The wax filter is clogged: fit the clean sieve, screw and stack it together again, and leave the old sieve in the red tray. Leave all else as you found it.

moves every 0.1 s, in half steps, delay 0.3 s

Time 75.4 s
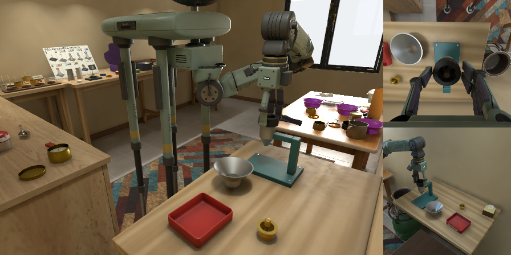C522 R559563415500600500572500569066e604530488

R500500500500574500479e500502497
R500500500500546500500
R500500500500522500500
R500500500500508500500
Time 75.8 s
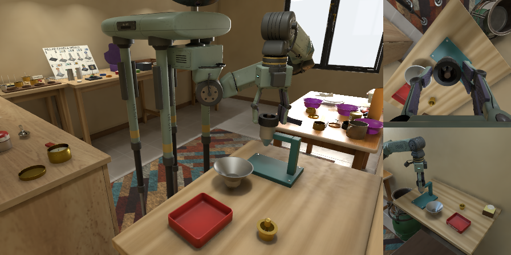C522 R559563415500600500600500499066e605531487

R500500500500498500500
R500500500500478500500
R500500500500452500500e490468517
R500500500500422500500
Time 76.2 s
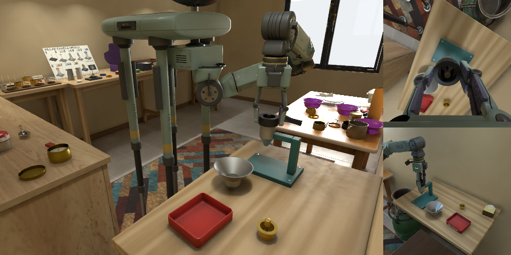C522 R559563415500600500597500476055e605532487

R500500500500400500500
R500500500500388500500e480458522
R500500500500384500500e486474512
R500500500500384500500e494490503
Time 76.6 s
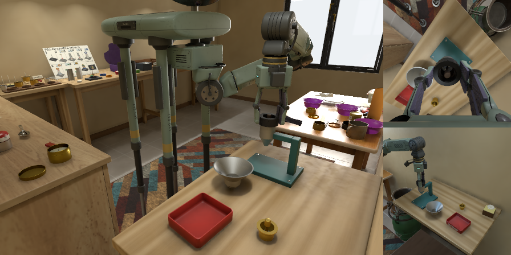C522 R559563415500600500600500509054e603526490

R500500500500388500500e501502499
R500500500500388500500e503504497
R501500501500386500500e500500500
R501500501500388500500e499498501
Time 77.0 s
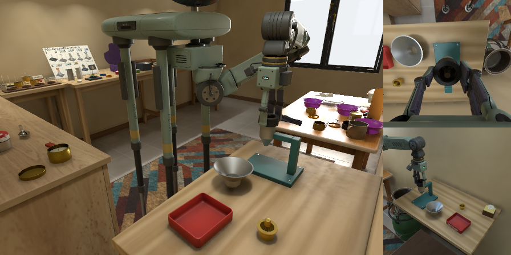C522 R559563415500600500560500580054e600520493

R501500501500384500500e500502500
R500500500500384500500e501504499
R500500500500384500500e500500500
R500500500500386500500e499496501
